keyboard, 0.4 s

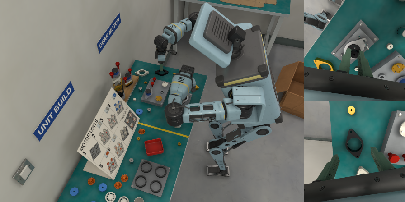R 15 1312 1326, 0 100 1, -3 1 -100, 75. L 159 1307 1050, 0 100 0, -98 0 -19, 17. Base. Camera 1395, -3 79 61, 100 4 0

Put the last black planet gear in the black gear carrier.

L> f6 x4
